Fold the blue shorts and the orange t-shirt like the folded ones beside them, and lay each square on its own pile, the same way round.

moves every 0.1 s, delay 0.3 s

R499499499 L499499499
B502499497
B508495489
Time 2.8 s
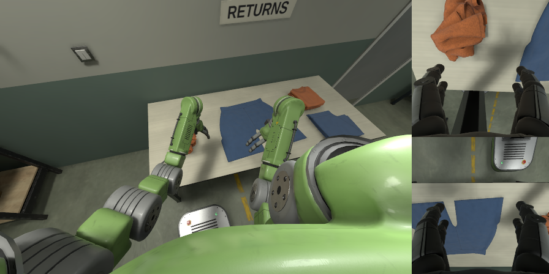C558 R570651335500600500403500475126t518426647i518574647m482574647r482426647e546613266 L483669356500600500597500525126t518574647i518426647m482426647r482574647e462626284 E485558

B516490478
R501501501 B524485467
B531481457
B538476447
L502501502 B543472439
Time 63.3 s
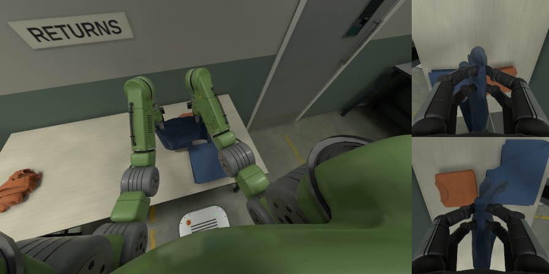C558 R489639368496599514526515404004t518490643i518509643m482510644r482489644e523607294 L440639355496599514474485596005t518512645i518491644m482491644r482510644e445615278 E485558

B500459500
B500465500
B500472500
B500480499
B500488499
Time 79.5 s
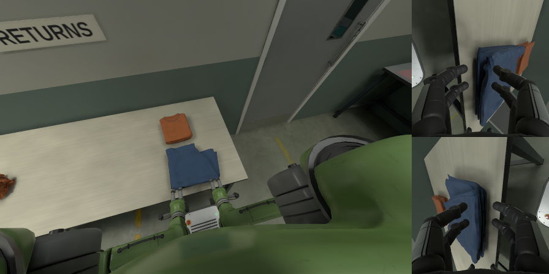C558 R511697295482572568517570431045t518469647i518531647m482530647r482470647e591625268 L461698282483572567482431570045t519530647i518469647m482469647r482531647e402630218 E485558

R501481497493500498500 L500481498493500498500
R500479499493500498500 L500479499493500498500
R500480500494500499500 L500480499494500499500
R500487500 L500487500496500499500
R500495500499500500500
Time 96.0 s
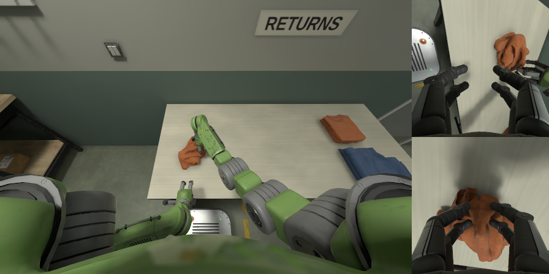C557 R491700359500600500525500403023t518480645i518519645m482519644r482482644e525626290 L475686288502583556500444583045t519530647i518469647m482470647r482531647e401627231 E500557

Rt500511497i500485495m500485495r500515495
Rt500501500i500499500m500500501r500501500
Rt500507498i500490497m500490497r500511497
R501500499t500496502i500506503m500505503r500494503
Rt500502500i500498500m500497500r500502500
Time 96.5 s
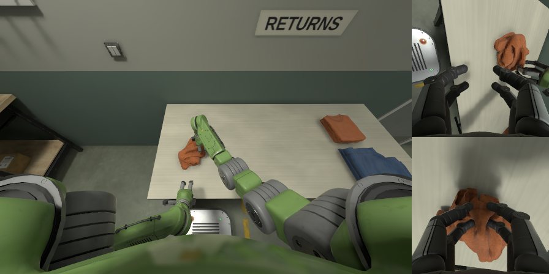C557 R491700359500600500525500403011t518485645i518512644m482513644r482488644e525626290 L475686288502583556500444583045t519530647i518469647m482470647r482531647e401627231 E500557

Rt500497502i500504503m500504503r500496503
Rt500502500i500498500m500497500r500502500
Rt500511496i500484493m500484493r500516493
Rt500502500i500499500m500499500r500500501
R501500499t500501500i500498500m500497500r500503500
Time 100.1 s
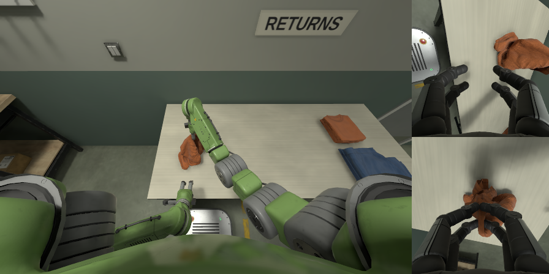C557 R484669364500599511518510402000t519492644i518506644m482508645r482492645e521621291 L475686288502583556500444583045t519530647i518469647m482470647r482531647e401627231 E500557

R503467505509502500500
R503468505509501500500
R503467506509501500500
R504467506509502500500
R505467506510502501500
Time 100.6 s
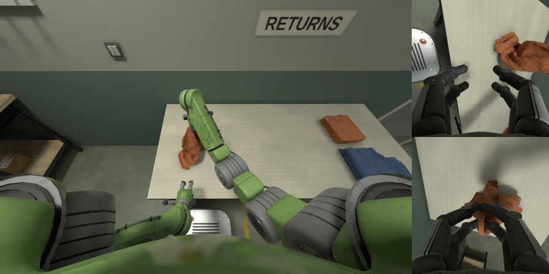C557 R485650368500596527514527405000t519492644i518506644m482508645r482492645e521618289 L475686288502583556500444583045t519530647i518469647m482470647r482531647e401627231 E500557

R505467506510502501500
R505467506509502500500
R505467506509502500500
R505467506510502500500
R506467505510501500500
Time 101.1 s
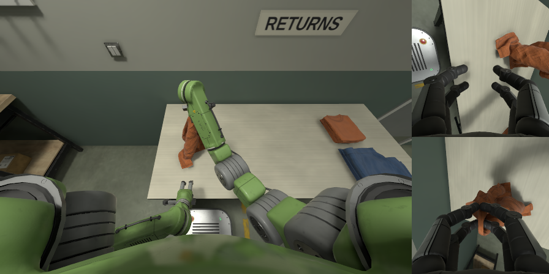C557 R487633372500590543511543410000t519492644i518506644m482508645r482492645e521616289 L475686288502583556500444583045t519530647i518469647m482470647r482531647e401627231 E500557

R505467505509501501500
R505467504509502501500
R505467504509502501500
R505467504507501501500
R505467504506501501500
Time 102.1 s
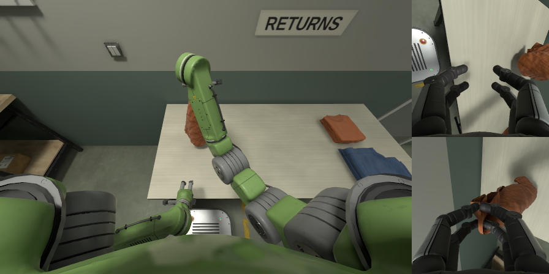C557 R491600379501575566506566425000t519492644i518506644m482508645r482492645e519608291 L475686288502583556500444583045t519530647i518469647m482470647r482531647e401627231 E500557

R506466503506501501500
R507467503506501501500
R507467503505501501500
R507467503505501501500i500463472
R507467503506501501500
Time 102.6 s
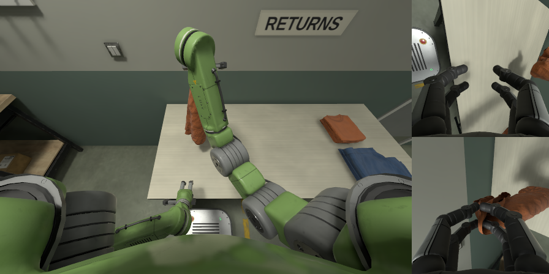C557 R494580382502568574503573432000t519492644i518506644m482508644r482492645e517599296 L475686288502583556500444583045t519530647i518469647m482470647r482531647e401627231 E500557

R507467503506501501500
R507466502505501501500
R507466502505501501500
R507467502506501502500
R507467502506501502500
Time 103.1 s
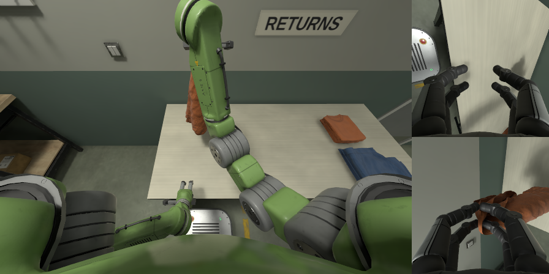C557 R497563384502561579501579439000t519492644i518506644m482508644r482492645e516590299 L475686288502583556500444583045t519530647i518469647m482470647r482531647e401627231 E500557

R507469501505501501500
R505480500
R503492499502500500500
hold
hold
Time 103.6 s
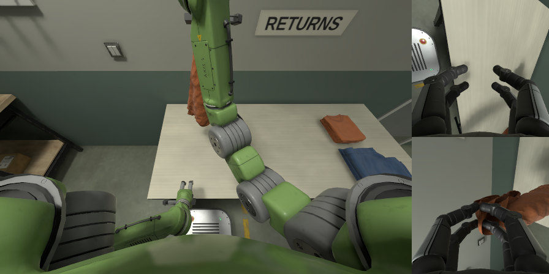C557 R499548386503555584499584445000t519492644i518506644m482508644r482492645e515582302 L475686288502583556500444583045t519530647i518469647m482470647r482531647e401627231 E500557

hold
hold
R502500498
hold
hold
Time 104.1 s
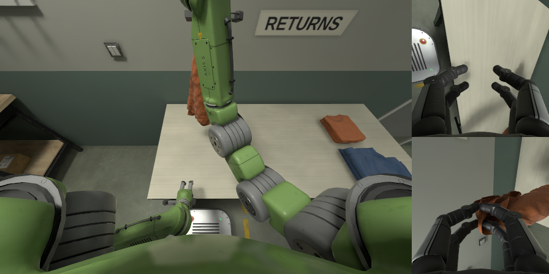C557 R499547386502554584499584446000t519492644i518506644m482508644r482492645e515582302 L475686288502583556500444583045t519530647i518469647m482470647r482531647e401627231 E500557

hold
hold
E500493
E500475
E500453
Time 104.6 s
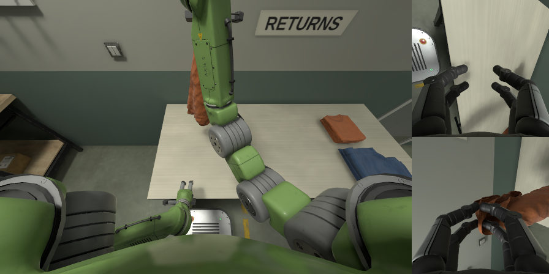C557 R500547386502554584499584446000t519492644i518506644m482508644r482492645e515582302 L475686288502583556500444583045t519530647i518469647m482470647r482531647e401627231 E500557

E500442
E500452
hold
hold
hold
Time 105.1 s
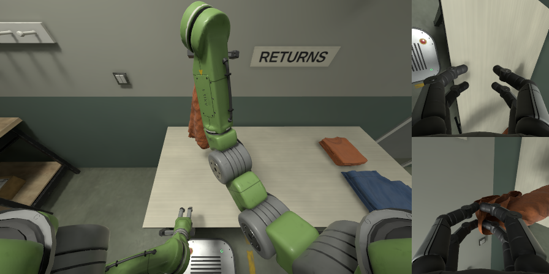C546 R499551383502554584499584446000t519492644i518506644m482508644r482492645e515586299 L475690285502583556500444583045t519530647i518469647m482470647r482531647e401631228 E500546

hold
hold
hold
hold
hold
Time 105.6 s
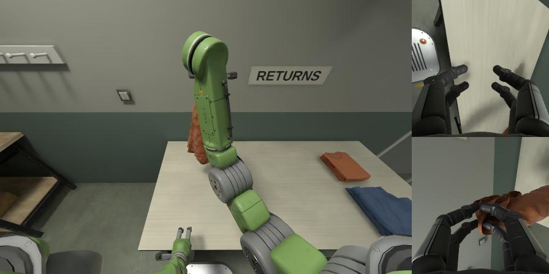C543 R499552382502554584499584446000t519492644i518506644m482508644r482492645e515587299 L475691284501583556500444583045t519530647i518469647m482470647r482531647e401632227 E500543

hold
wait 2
R500503496500496501500
R499507494501493501500
R499509493502491501500
R499508493502491501500
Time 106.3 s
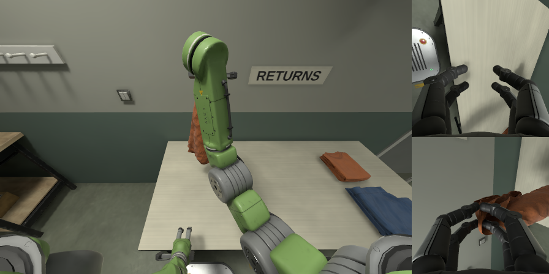C543 R499553382500554584500584446000t519492644i518506644m482508644r482492645e516588299 L475691284502583556500444583045t519530647i518469647m482470647r482531647e401632227 E500543

R499508493501491501500
R498508494501491500500
R497508494501491500500
R498509494501491501500
R498509494502491501500
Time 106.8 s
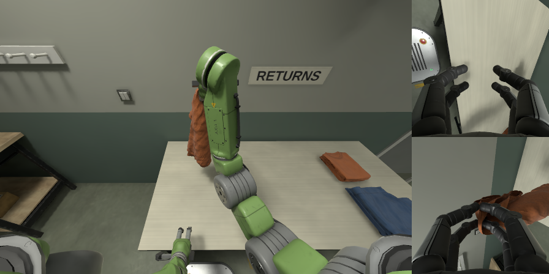C543 R497557379487552585507586449000t519492644i518506644m482508644r482492645e519594298 L475691284502583556500444583045t519530647i518469647m482470647r482531647e401632227 E500543

R498508493502491501500
R499508493501491501500
R499508494501490501500
R498508494502490501500
R498509494502491501500
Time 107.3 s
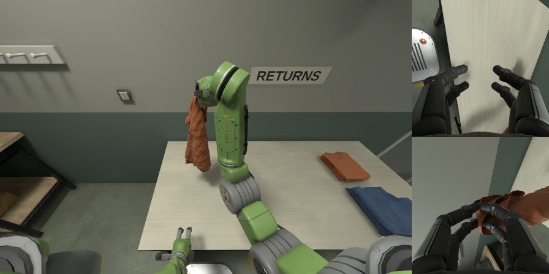C543 R495563377472549583515587453000t519492644i518506644m482508644r482492645e525602296 L475691284502583556500444583045t519530647i518469647m482470647r482531647e401632227 E500543

R497509494501491500500
R498508494501491500500
R498508494501491501500
R498508494501492501500
R499505495501494501500
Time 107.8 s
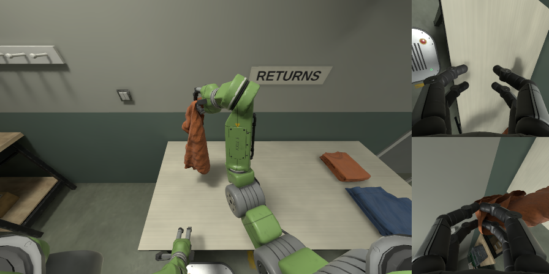C543 R493568374458547578522588459000t519492644i518506644m482508644r482492645e529608295 L475691284501583556500444583045t519530647i518469647m482470647r482531647e401632227 E500543

hold
R501499499
hold
hold
hold
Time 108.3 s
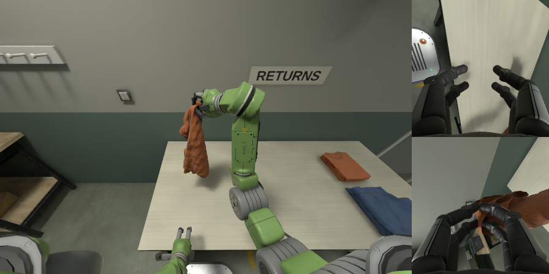C543 R491570372451545574524589462000t519492644i518506644m482508644r482492645e532611295 L475691284501583556500444583045t519530647i518469647m482470647r482531647e401632227 E500543

hold
hold
hold
hold
hold
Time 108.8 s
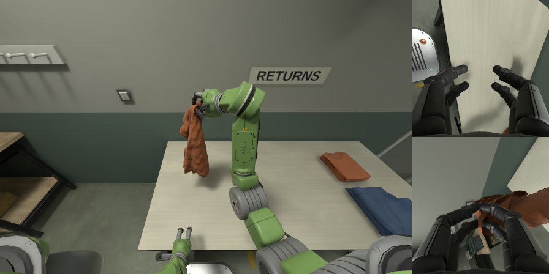C543 R492570373451545574524589462000t519492644i518506644m482508644r482492645e532611295 L475691284501583556500444583045t519530647i518469647m482470647r482531647e401632227 E500543

hold
hold
hold
hold
hold
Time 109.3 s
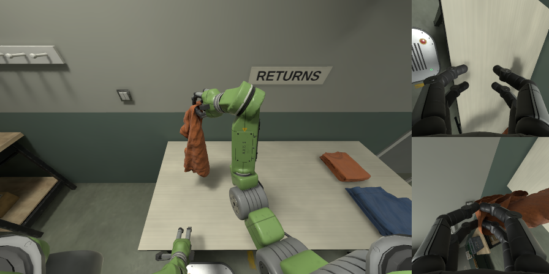C543 R492570373451545574524589462000t519492644i518506644m482508644r482492645e532611295 L475691284501583556500444583045t519530647i518469647m482470647r482531647e401632227 E500543

hold
hold
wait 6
R501509512499502499500
R501520525498504498500
R501526528497504498500
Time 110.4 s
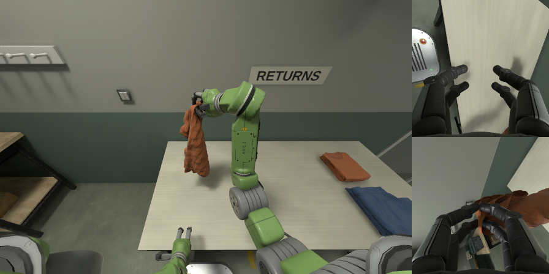C543 R492570373451545574524589462000t519492644i518506644m482508644r482492645e532611295 L475691284501583556500444583045t519530647i518469647m482470647r482531647e401632227 E500543

R501526524497504498500
R502527518497504498500
R501527512497504497500
R501528505496504497500
R502528499496504498500
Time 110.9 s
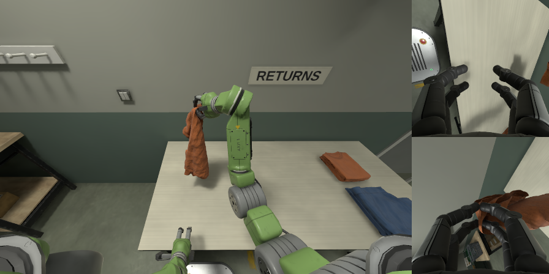C543 R492582385457551575525586456000t519492644i518506644m482508644r482492645e531614296 L475691284501583556500444583045t519530647i518469647m482470647r482531647e401632227 E500543

R504531494496503498500
R506531491496502498500
R507532489495502497500
R508532488495502497500
R509531486495502498500
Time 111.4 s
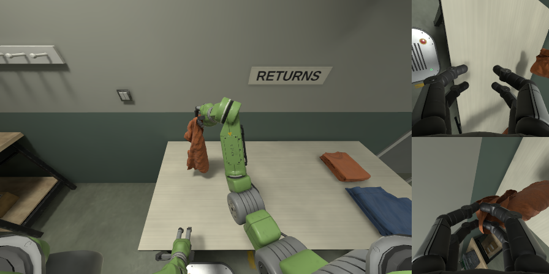C543 R493598386464558573526581448000t519492644i518506644m482508644r482492645e531620291 L475691284502583556500444583045t519530647i518469647m482470647r482531647e401632227 E500543

R510530486495502498500
R510529486495501498500
R510529486495501498500
R511528485495501498500
R512527484495501498500
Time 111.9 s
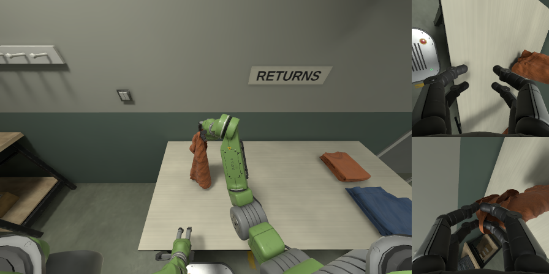C543 R497613381469565569527576441000t519492644i518506644m482508645r482492645e533626285 L475691284501583556500444583045t519530647i518469647m482470647r482531647e401632227 E500543

R513526484495501498500
R513527484495501498500
R514526483495500498500
R515526482495500498500
R516525481495501498500
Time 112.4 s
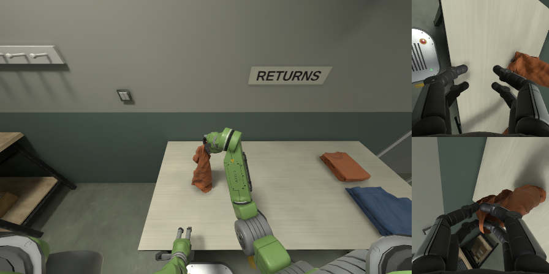C543 R503630372473573563529569433000t519492644i518506644m482508645r482492645e538634274 L475691284501583556500444583045t519530647i518469647m482470647r482531647e401632227 E500543

R516525481495501498500
R516525480495501498500
R517525480495501498500
R517524480495501498500
R517524480495501498500
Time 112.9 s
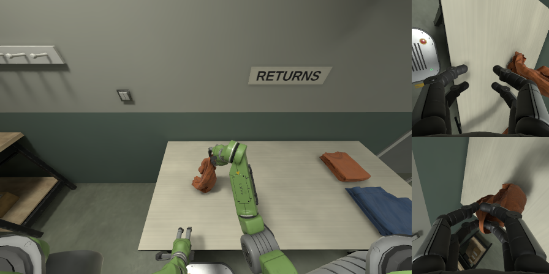C543 R511644363476579557530562427000t519492644i518506644m482508645r482492645e542639264 L475691284501583556500444583045t519530647i518469647m482470647r482531647e401632227 E500543

R516524480495501498500
R517523480495500498500
R517523480495500498500
R517523479495501498500
R516523479496501498500
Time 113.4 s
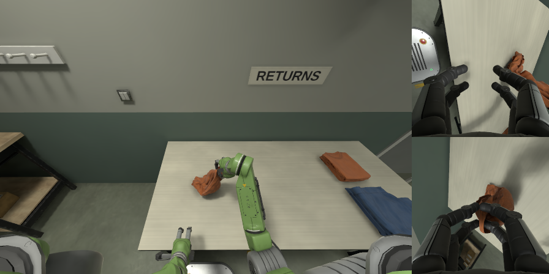C543 R520658352480584550531554422000t519492644i518506644m482508645r482492645e545642254 L475691284501583556500444583045t519530647i518469647m482470647r482531647e401632227 E500543

R516522480496501498500
R516521480496500498500
R516522479496500498500
R517522479496500498500i500463473
R517521479496500498500
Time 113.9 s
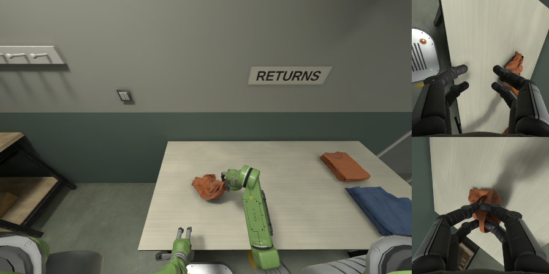C543 R528670342483589543532546417000t519492644i518506644m482508645r482492644e547644243 L475691284501583556500444583045t519530647i518469647m482470647r482531647e401632227 E500543

R517521478496500499500
R517520478496500499500
R517520478496500498500
R517520478496500498500
R517520478497500498500
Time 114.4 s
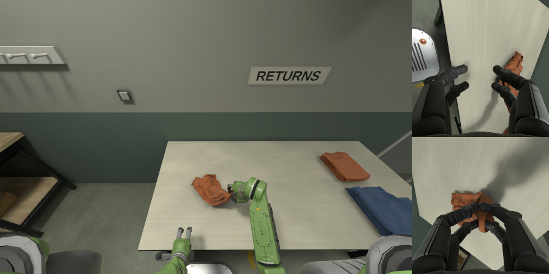C543 R537682330485592537533539414000t519492644i518506644m482508645r482492644e547644232 L475691284501583556500444583045t519530647i518469647m482470647r482531647e401632227 E500543

R518520477497501498500
R518520477496501498500
R518519477496500498500
R518519477496500498500
R517517478496500499500
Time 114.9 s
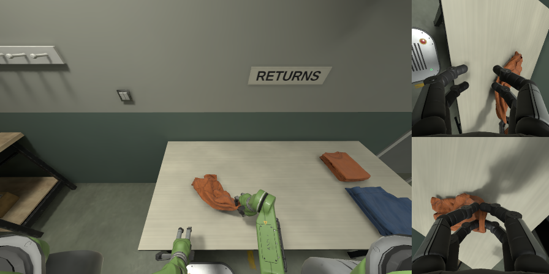C543 R546693318489594531534533412000t519492644i518506644m482508645r482492644e545643223 L475691284501583556500444583045t519530647i518469647m482470647r482531647e401632227 E500543

R510510486
R503504495499500499500
R501500500
hold
hold
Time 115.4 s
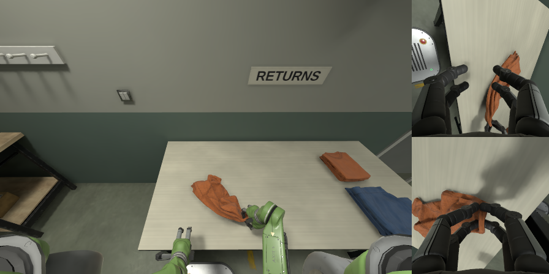C543 R554700309490596526535527410000t519492644i518506644m482508645r482492644e542643218 L475691285501583556500444583045t519530647i518469647m482470647r482531647e401632228 E500543

R508507490499500500500
R514513481498500499500
R510511485498500499500
R504504494
hold
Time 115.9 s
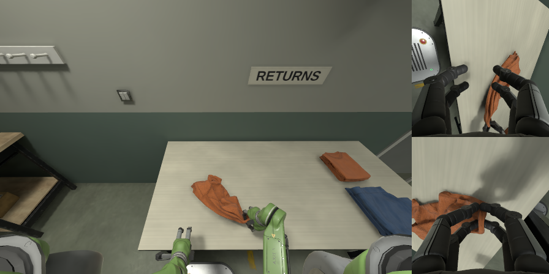C543 R557703305491597524535526410000t519492644i518506644m482508645r482492644e540642216 L475691284501583556500444583045t519530647i518469647m482470647r482531647e401632227 E500543

hold
hold
hold
R500499501
R499499502
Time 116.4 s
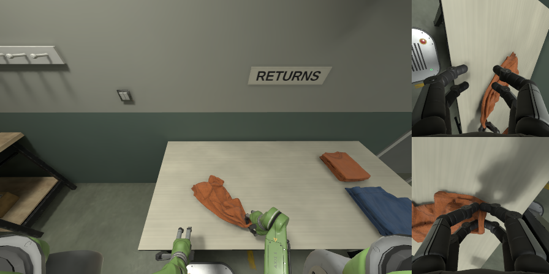C543 R558704303491597523535525410000t519492644i518506644m482508645r482492644e539642216 L475691284501583556500444583045t519530647i518469647m482470647r482531647e401632227 E500543

hold
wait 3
E500505
E500523
E500545
E500558
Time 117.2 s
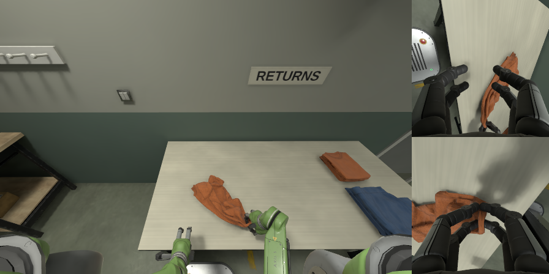C543 R557704304492597523536525410000t519492644i518506644m482508645r482492644e539642216 L475691285501583556500444583045t519530647i518469647m482470647r482531647e401632228 E500543

E500550
R501500500
hold
hold
hold
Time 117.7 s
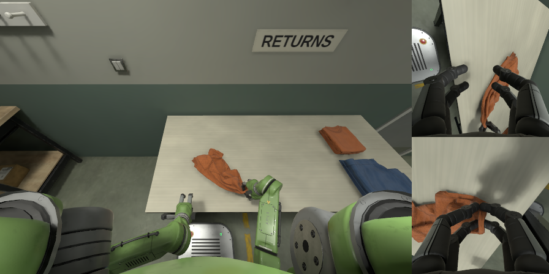C556 R557700307492597523535525410000t519492644i518506644m482508645r482492644e539638219 L475686288501583556500444583045t519530647i518469647m482470647r482531647e401628231 E500556

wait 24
R500501500t500524486i500466476m500463474r500537475
R500503500t500522487i500469479m500466477r500534478
R500503500t500516492i500476486m500474485r500526485
R500503499t500503498i500494497m500492496r500508496
R500503499t500493502i500510503m500508502r500492502
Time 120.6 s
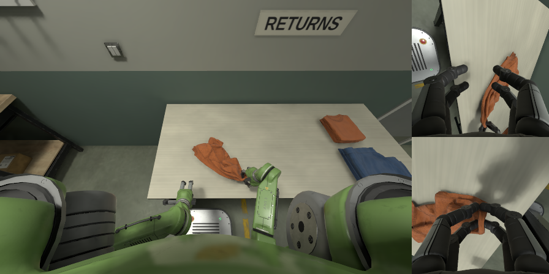C557 R557700308492597523535525410000t519491644i518506644m482508645r482492644e539637220 L475686288501583556500444583045t519530647i518469647m482470647r482531647e401627231 E500557

R500503499
R501503500t500488502i500517503m500514502r500486502
R501503500t500496501i500507501m500506501r500494501
R500503500t500493500i500508500m500507500r500492500
R500502500t500498500i500502500m500502500r500498500
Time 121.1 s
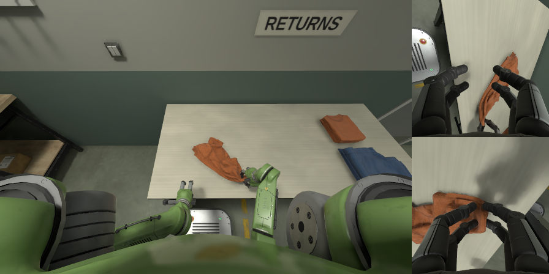C557 R557701307492597523535525410012t519485646i518513646m482514646r482486646e539637220 L475686288501583556500444583045t519530647i518469647m482470647r482531647e401627231 E500557

R500502500t500493500i500507500m500507500r500493500
R500502500t500498500i500502500m500503500r500498500
R500503500t500493500i500507500m500507500r500493500
R501503500t500498500i500502500m500502500r500498500
R501503500t500493500i500507500m500507500r500493500
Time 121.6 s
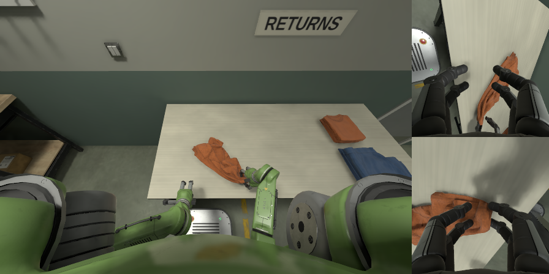C557 R557703307492597523535525410033t519476647i518524647m482524647r482476647e539638220 L475686288501583556500444583045t519530647i518469647m482470647r482531647e401627231 E500557

R500502500t500494500i500506500m500506500r500494500
R500501500
Rr500497500
hold
hold
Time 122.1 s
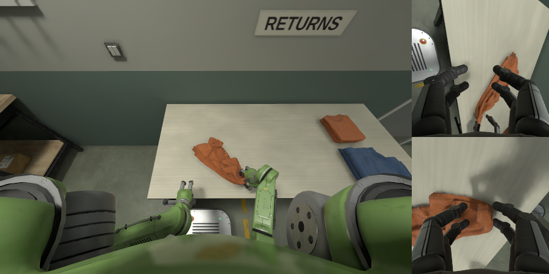C557 R557704307492597523535525410048t519468647i518532647m482532647r482468647e539638220 L475686288501583556500444583045t519530647i518469647m482470647r482531647e401627231 E500557

R505483498495506499500
R509465496490511498500
R510459496488513497500
R509464496487513498500
R506472498488514498500
R502481500490515498500t500501500
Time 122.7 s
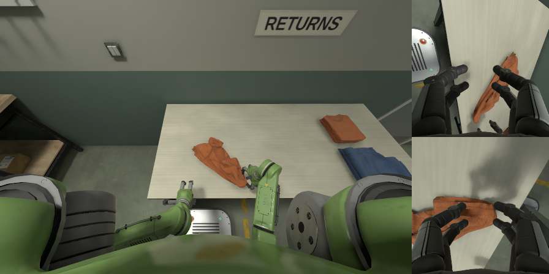C557 R560695306495599515526516405050t519467647i518533647m482533647r482467647e541638222 L475686288501583556500444583045t519530647i518469647m482470647r482531647e401627231 E500557

R499489502494517499500
R497493503498518500500i500499500m500498500r500501500
R495495504499518500500m500499500
R493496506500518500500t500501500m500498500
R492496508500518500500m500499500
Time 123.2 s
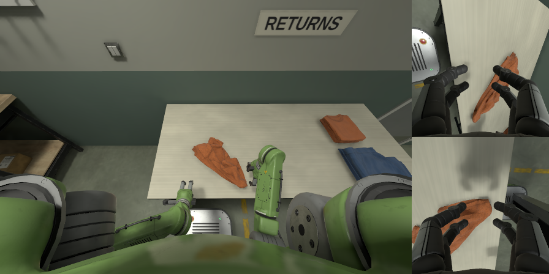C557 R561684306500600500496500400049t519468647i518533647m482533647r482467647e544636232 L475686288501583556500444583045t519530647i518469647m482470647r482531647e401627231 E500557

R490496509500518500500i500499500
R489497510500518500500r500501500
R487497512500518501500t500501500i500499500m500498500
R486497513500518501500m500499500
R485497513500518500500i500499500
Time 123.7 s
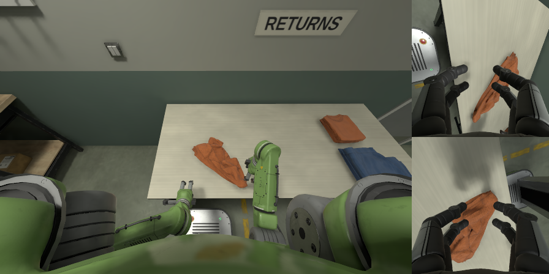C557 R557682310500600500463500407047t519468647i518531647m482531647r482468647e546638236 L475686288501583556500444583045t519530647i518469647m482470647r482531647e401627231 E500557

R484498513500518500500t500501500r500501500
R484498514500518500500m500499500
R483498515500518501500t500501500i500499500r500502500
R483498515500518501500r500501500
R483498515500518500500t500504500i500493499m500493499r500506499
